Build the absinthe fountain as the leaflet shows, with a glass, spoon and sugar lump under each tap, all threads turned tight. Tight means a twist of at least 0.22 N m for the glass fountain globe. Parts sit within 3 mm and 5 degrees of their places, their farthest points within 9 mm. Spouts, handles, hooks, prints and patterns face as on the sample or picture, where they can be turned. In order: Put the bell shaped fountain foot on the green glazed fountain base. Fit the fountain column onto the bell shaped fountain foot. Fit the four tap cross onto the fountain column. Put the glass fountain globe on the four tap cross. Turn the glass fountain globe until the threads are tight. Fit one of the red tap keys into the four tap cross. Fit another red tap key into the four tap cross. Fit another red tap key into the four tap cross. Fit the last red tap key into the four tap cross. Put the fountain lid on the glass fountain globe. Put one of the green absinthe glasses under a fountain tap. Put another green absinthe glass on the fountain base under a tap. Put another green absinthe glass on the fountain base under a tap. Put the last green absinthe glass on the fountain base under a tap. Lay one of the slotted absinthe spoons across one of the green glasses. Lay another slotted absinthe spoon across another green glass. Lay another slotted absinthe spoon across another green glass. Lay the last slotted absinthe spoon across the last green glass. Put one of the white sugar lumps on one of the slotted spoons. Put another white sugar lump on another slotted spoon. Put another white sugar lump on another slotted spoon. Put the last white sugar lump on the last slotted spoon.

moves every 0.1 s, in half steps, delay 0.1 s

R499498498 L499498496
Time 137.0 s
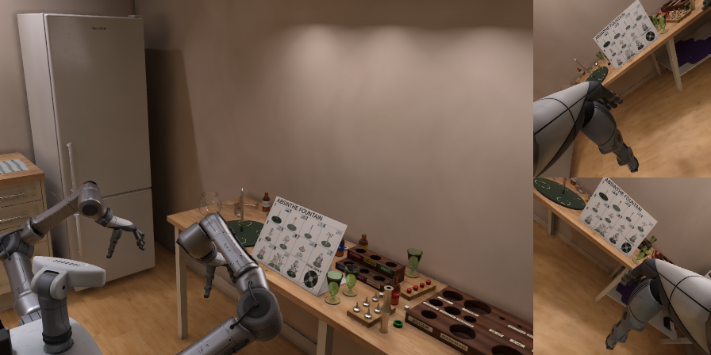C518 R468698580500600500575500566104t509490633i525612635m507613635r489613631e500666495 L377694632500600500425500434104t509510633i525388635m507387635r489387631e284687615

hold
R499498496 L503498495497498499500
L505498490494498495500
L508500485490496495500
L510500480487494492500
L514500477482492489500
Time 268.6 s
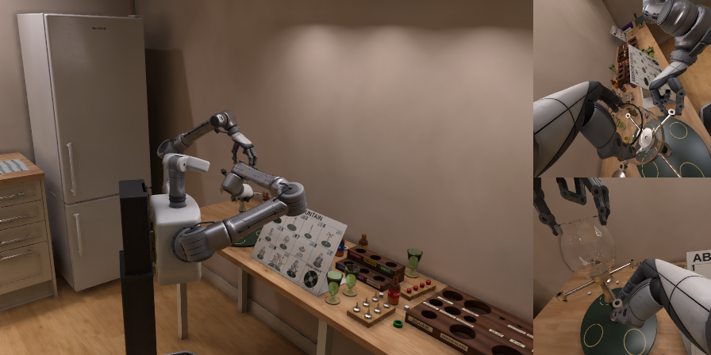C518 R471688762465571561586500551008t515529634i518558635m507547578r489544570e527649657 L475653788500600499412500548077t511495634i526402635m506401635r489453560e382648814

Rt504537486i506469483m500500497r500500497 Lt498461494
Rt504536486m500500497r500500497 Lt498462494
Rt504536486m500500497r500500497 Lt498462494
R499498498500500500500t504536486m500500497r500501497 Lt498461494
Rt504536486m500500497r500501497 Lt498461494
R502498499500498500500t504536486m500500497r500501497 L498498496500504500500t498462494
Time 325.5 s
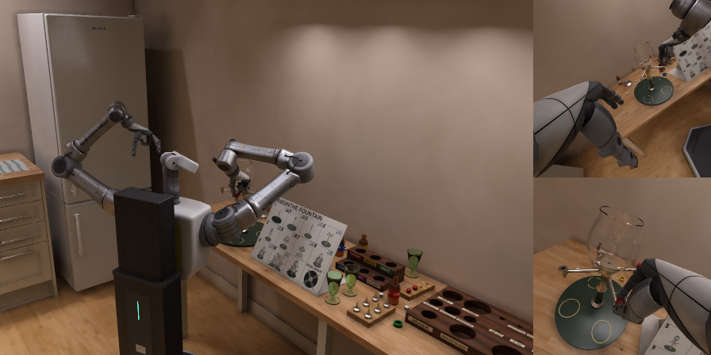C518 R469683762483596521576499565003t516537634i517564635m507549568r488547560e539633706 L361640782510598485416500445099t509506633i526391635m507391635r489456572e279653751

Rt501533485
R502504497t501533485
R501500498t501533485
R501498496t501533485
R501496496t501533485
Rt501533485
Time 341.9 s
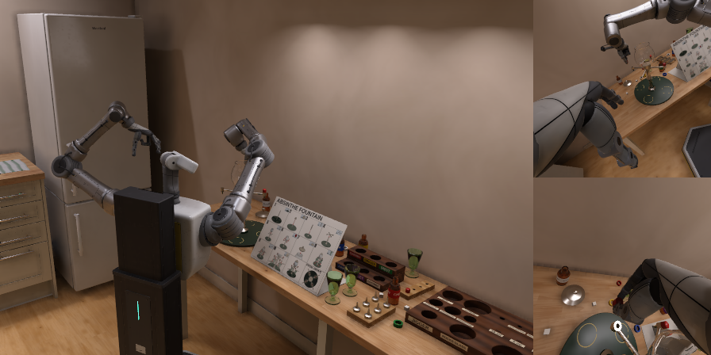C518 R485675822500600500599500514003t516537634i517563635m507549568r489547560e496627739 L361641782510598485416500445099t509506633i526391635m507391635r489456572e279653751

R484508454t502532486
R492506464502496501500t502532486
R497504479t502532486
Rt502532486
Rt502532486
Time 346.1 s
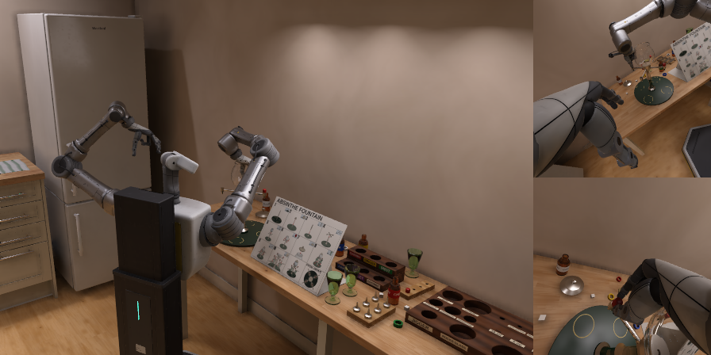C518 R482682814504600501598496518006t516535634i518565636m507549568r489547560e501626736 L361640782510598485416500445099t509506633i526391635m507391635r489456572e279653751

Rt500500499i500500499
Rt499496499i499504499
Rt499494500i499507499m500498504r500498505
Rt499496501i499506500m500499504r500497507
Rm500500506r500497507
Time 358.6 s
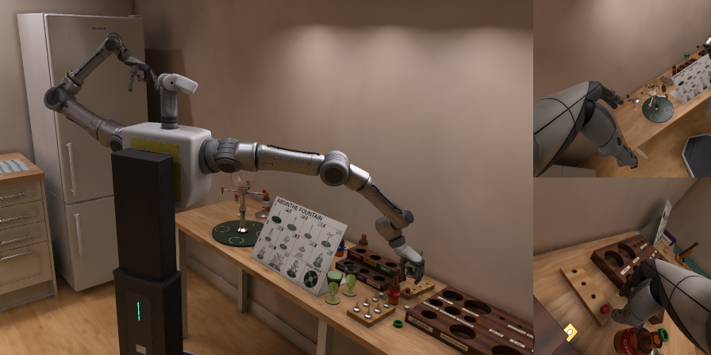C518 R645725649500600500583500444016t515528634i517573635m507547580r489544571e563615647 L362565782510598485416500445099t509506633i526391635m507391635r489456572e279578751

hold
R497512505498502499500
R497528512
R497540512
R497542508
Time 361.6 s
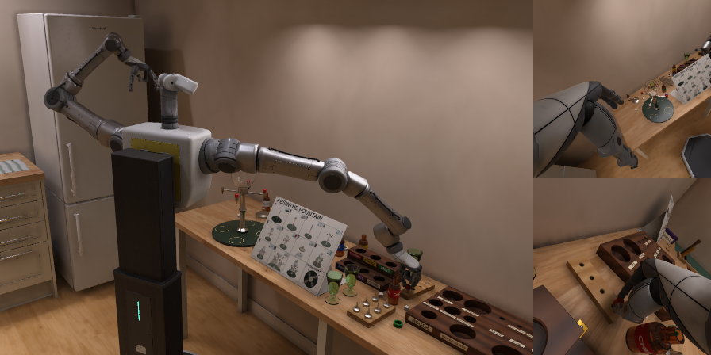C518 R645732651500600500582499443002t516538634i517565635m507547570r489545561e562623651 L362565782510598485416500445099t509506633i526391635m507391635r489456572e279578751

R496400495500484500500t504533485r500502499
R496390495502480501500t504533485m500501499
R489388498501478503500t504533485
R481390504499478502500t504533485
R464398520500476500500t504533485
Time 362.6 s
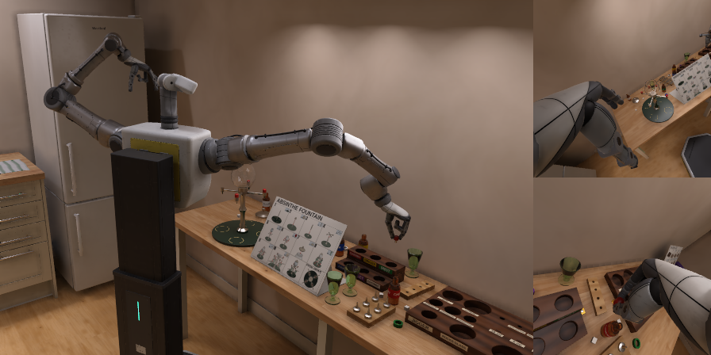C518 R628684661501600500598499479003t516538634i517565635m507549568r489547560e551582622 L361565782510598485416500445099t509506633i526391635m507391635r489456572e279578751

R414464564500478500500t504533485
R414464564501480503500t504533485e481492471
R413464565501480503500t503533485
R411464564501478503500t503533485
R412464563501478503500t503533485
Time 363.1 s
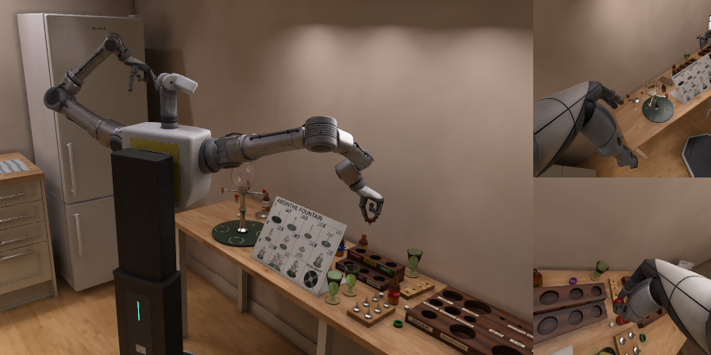C518 R605674679501600500600499499003t516538634i517565635m507549568r489547560e544578614 L361565782510598485416500445099t509506633i526391635m507391635r489456572e279578751

R414464564501480503500t503533485
R414464564499480502500t503533485
R414464564499478502500t503533485
R414466564501478503500t503533485
R412466563501478503500t503533485e513506518
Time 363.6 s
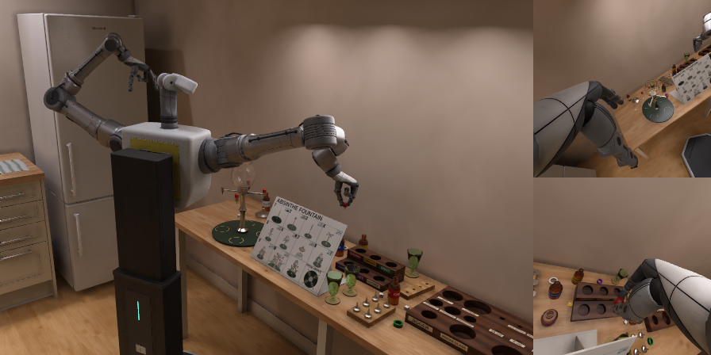C518 R582664696501600499598499518003t516538634i517565635m507549568r489547560e543576613 L361565782510598485416500445099t509506633i526391635m507391635r489456572e279578751

R413464561500480500500t503533485e518510524
R415464562500480500500t503533485
R415464562501478503500t503533485
R415466562501478503500t503533485
R415466562499480502500t503533485
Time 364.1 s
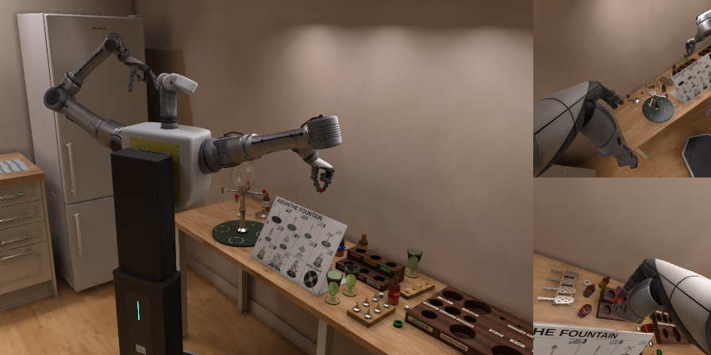C518 R559655713501600500593499537003t516538634i517565635m507549568r489547560e548577620 L361565782510598485416500445099t509506633i526391635m507391635r489456572e279578751

R415466562499480502500t503533485
R415464562502480501500t503533485
R415464562502480501500t503533485
R416464560500478500500t503533485
R416464560499478502500t503533485e513484599
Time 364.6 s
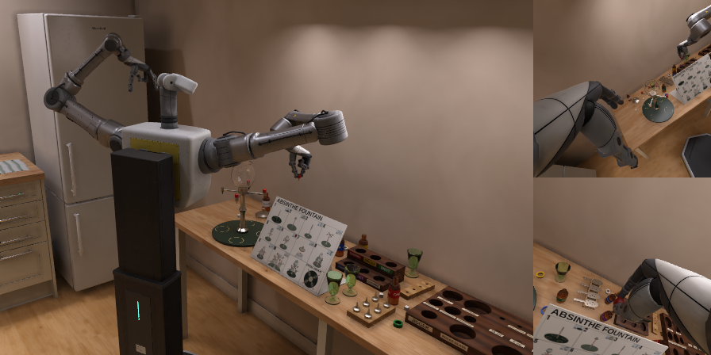C518 R534644732501600500583499556003t516538634i517565635m507549568r489547560e557577645 L361565782510598485416500445099t509506633i526391635m507391635r489456572e279578751

R415464562501480503500t503533485e508482602
R415464562502480501500t503533485e503486606
R416466560500480500500t503533485e496482607
R416466560500478500500t503533485
R416464560502478501500t503533485
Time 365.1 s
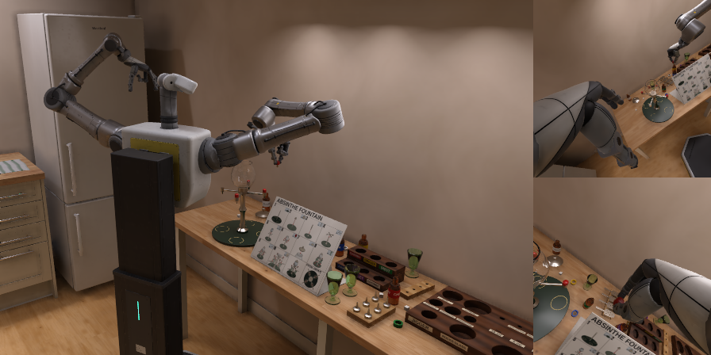C518 R513636748501600499572500569003t516538634i517565635m507549568r489547560e557573668 L361565782510598485416500445099t509506633i526391635m507391635r489456572e279578751

R415464559501480503500t503533485
R417464559500480500500t503533485
R417466559500480500500t503533485
R416464560502478501500t503533485e458478585
R416464560502478501500t503533485e455478578
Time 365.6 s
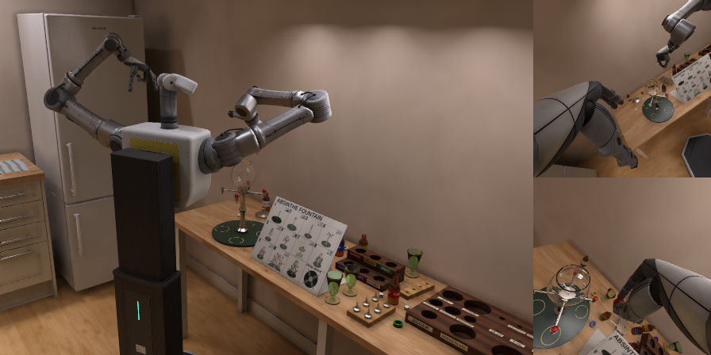C518 R488626767501600499555500583003t516538634i517565635m507549568r489547560e547566700 L361565782510598485416500445099t509506633i526391635m507391635r489456572e279578751

R417464559502480501500t503533485e451484576
R419466560502480501500t503533485e450486570
R419468560502478501500t503533485
R420474558502478501500t503533485
R421492556503476502500t503533485
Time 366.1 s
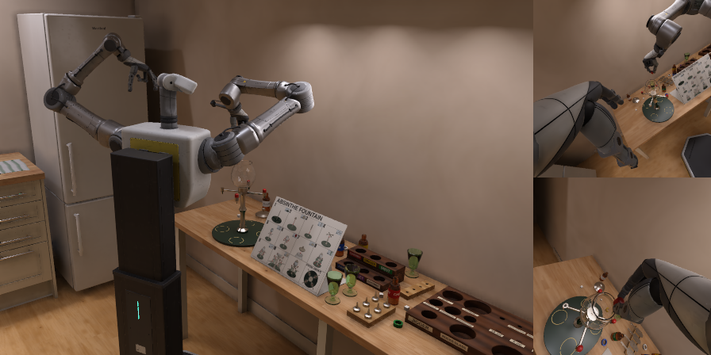C518 R465617784501600499538501593003t516538634i517565635m507549568r489547560e532562720 L361565782510598485416500445099t509506633i526391635m507391635r489456572e279578751

R428514553503472502500t503533485
R441544543501470503500t503533485
R459570531501472503500t503533485
R478592517503474502500t503533485
R492606505503476502500t503533485
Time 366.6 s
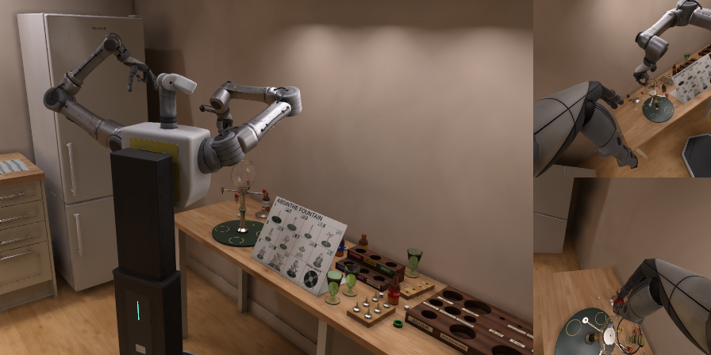C518 R450628795501600499515501599003t516538634i517565635m507549568r489547560e525569731 L361565782510598485416500445099t509506633i526391635m507391635r489456572e279578751

R501612498502478501500t503533485
R505610496501480503500t503533485
R503610495501480503500t503533485
R503608495502480501500t503533485
R503602495502480501500t503533485
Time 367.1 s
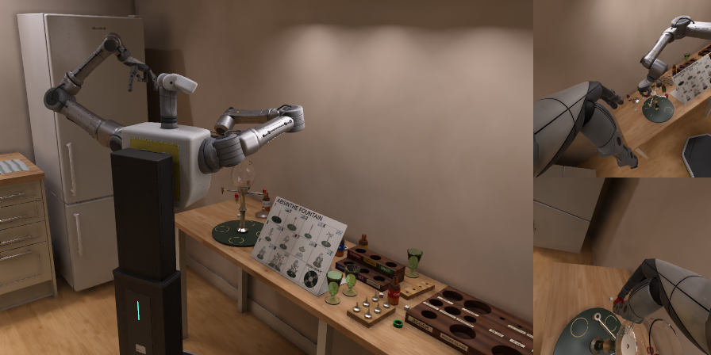C518 R449661796500600499493501600003t516538634i517565635m507549568r489547560e529591735 L361565782510598485416500445099t509506633i526391635m507391635r489456572e279578751

R503590495500482500500t503533485
R503566495500488500500t503533485
R502540497502494501500t503533485
R502518497t503533485
Rt503533485
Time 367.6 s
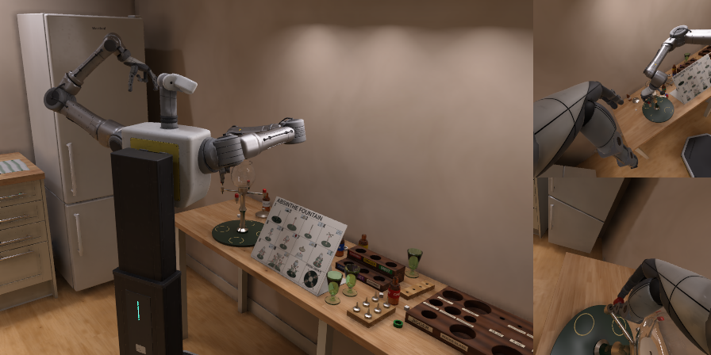C518 R450677796500600499483501598003t516538634i517565635m507549568r489547560e531601736 L361565782510598485416500445099t509506633i526391635m507391635r489456572e279578751

Rt502532485
Rt502532485
R499498497500498500500t502533485
Rt502533485
R502498497500500500500t502533485
Rt502532485
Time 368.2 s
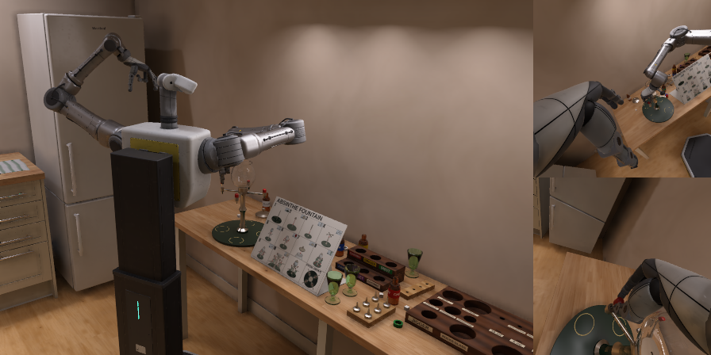C518 R450677796500600499482501598003t516538634i517565635m507549568r489547560e531602735 L361565782510598485416500445099t509506633i526391635m507391635r489456572e279578751

Rt502532485
Rt502533485
R503498495t502533485
Rt502532485
Rt502532485i507465482
Rt502532485
Rt502533485
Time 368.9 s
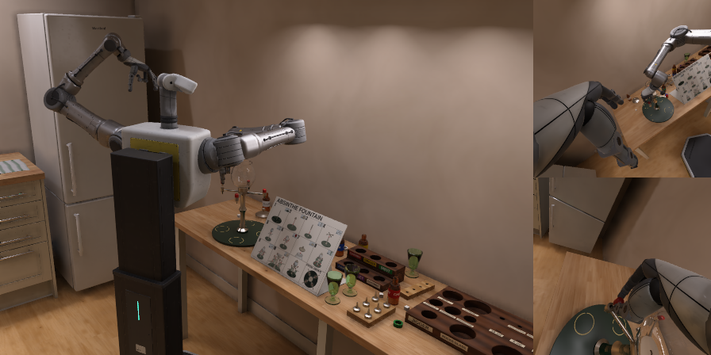C518 R450677796500600499482501598003t516538634i517564635m507549568r489547560e531601735 L361565782510598485416500445099t509506633i526391635m507391635r489456572e279578751

R500502496499500502500t502533485
R500506493496500502500t502533485
R502510494495500504500t502533485
R500514496t502533485
R500516496t502532485
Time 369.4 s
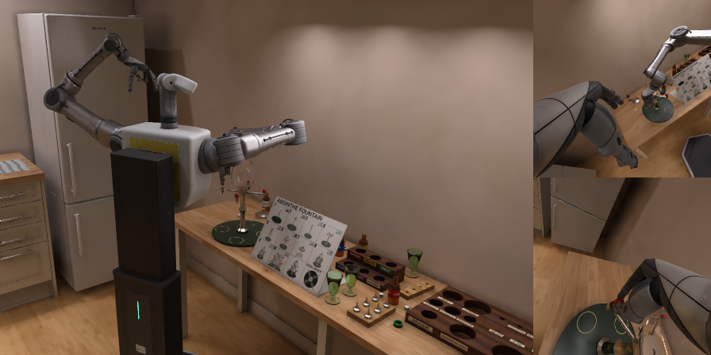C518 R450679795498600497482503598003t516538634i517564635m507549568r489547560e531603735 L361565782510598485416500445099t509506633i526391635m507391635r489456572e279578751

R500514496t502532485
R500516496t502532485
R502514494t502532485
R502514494t502532485
R500512496t502532485
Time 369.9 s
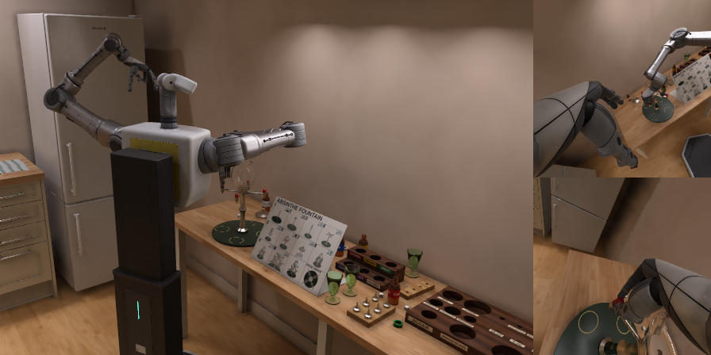C518 R450682795498600497482502598003t517538634i517565635m507549568r489547560e531605735 L361565782510598485416500445099t509506633i526391635m507391635r489456572e279578751

R500508496t502532485
R500504496t502533485
R502502497t502532485
R502498497t502532485
R500496496t502533485
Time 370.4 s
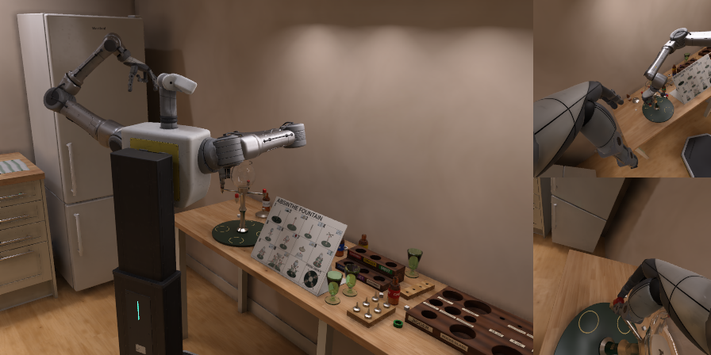C518 R450683795498600497482503598003t516538634i517564635m507549568r489547560e531605735 L361566782510598485416500445099t509506633i526391635m507391635r489456572e279578751

Rt502533485
Rt502533485
Rt502533485
Rt502532485
Rt501520492i504478491
Rt500504499i501496499
Rt500499500i499500500
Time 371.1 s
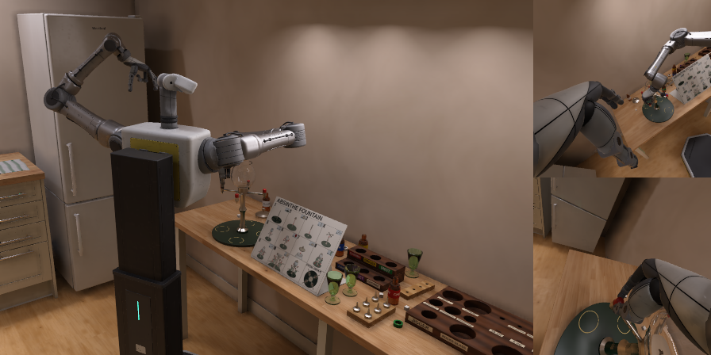C518 R450683795498600497482503598003t516537634i518565636m507549568r489547560e531605735 L361565782510598485416500445099t509506633i526391635m507391635r489456572e279578751

Ri499501500
R502498497
Rt500500499i500500499
Rt499497499i499503499
Rt499493500i499507499m500500502r500498504
Rm500498507r500499505
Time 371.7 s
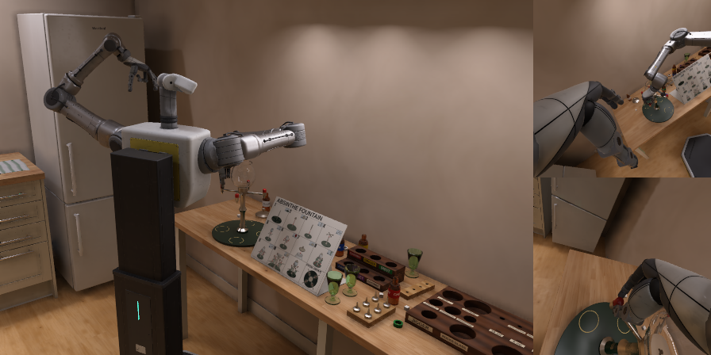C518 R450683795498600497482503598008t516535633i517568635m507549567r489547560e531605735 L361565782510598485416500445099t509506633i526391635m507391635r489456572e279578751

Ri500502501m500497507r500499506
Rt500499501i500499501m499498508r500499506
Rm499500506
Rt500501500r500498504
hold
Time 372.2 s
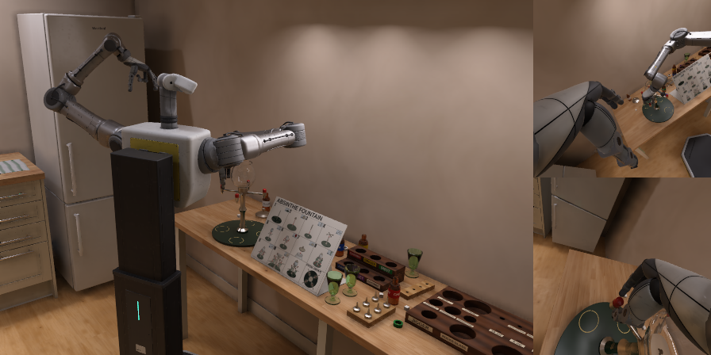C518 R450683795498600497482503598015t515529635i516573636m507546578r489545569e531605735 L361565782510598485416500445099t509506633i526391635m507391635r489456572e279578751

Rm500501501
R502492497
R501478498
R503460499t500497500i500502500m500500501
R506442506500502500500t499494500i500506500
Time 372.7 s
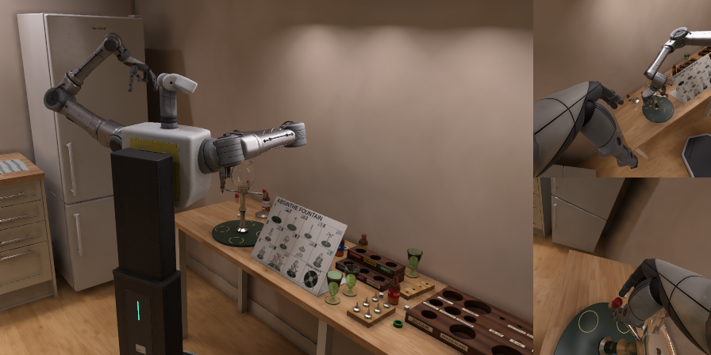C518 R450681795498600497482503598014t515529634i516572636m507547580r489543571e531604735 L361565782510598485416500445099t509506633i526391635m507391635r489456572e279578751

R513434518501508503500t499494500
R526434538501514506500
R535434556500520507500
R541434566501522510500
R540434571501524510500
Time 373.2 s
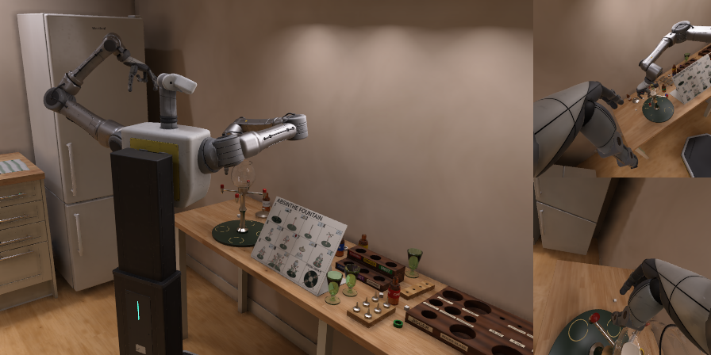C518 R455664803494600497492502600023t514523634i517578636m507547580r489543571e533595733 L361565782510598485416500445099t509506633i526391635m507391635r489456572e279578751

R543432570502524508500
R543434570503524509500
R547440571503528509500
R551454568503530509500
R557478563505532510500
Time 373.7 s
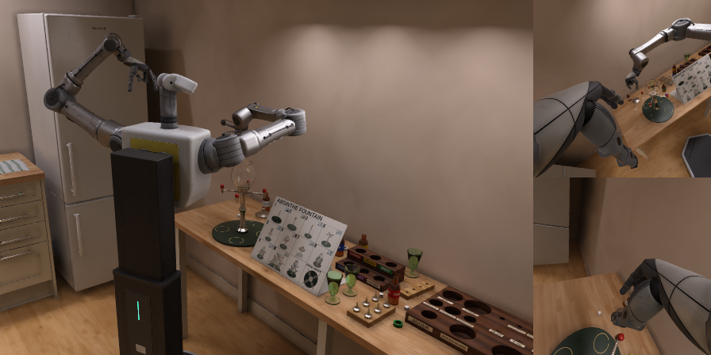C518 R466647824484599501515502599023t514523634i517578636m507547580r489543571e530590734 L361565782510598485416500445099t509506633i526391635m507391635r489456572e279578751

R561508553508534510500
R564538541508534510500
R564562527508532510500
R561582513509530508500
R554592504510528506500
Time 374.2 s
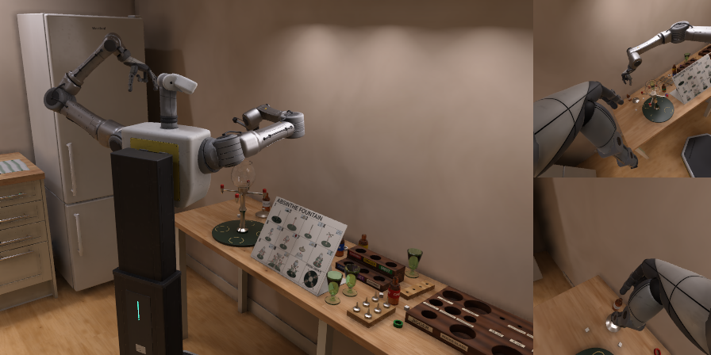C518 R483653839476596512547500588023t514523634i517578636m507547580r489543571e531598735 L361565782510598485416500445099t509506633i526391635m507391635r489456572e279578751

R551594502508526505500
R549594501508524505500
R549596498508524505500
R550594499507524507500
R550594499507524507500
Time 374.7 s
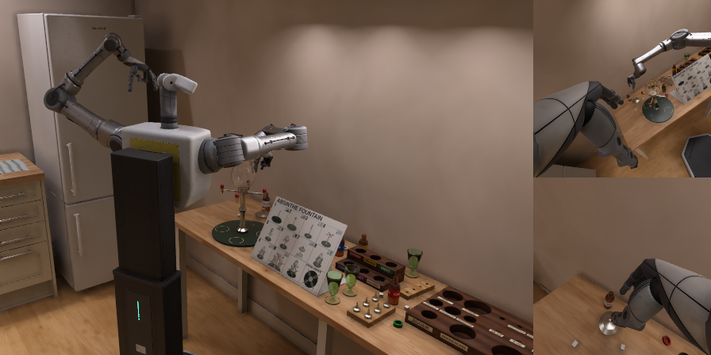C518 R497679841474593525566498575023t514523634i517578636m507547580r489543571e533612733 L361565782510598485416500445099t509506633i526391635m507391635r489456572e279578751

R550594499508524505500
R548592500507524504500
R548592500506526506500
R549594501507526507500
R548590500508524505500
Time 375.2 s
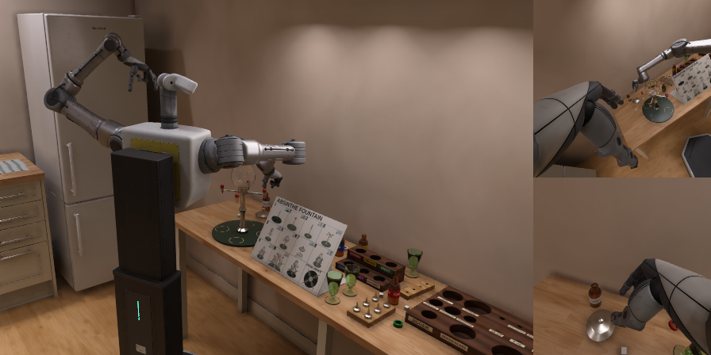C518 R511705842475590536582499558023t514523634i517578636m507547580r489543571e530629733 L361565782510598485416500445099t509506633i526391635m507391635r489456572e279578751

R543582499507522504500
R536568499507518504500
R524548499505514503500
R514526500
R507510497501504498500
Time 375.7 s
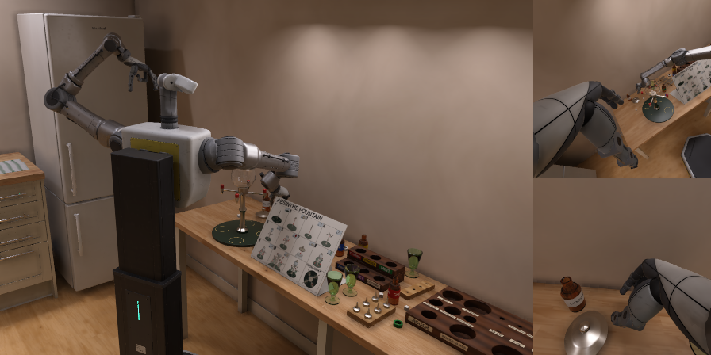C518 R520724843478587545590501544023t514523634i517578636m507547580r489543571e525640733 L361565782510598485416500445099t509506633i526391635m507391635r489456572e279578751

hold
hold
hold
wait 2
R501496498
hold
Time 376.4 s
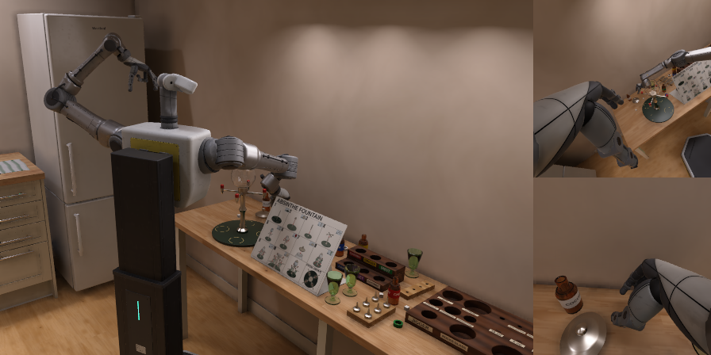C518 R521725843479587545590500543023t514523634i517578636m507547580r489543571e524640733 L361565782510598485416500445099t509506633i526391635m507391635r489456572e279578751

R499498497
hold
hold
R487496499502492501500
R470496502502484501500
R454496506500476500500
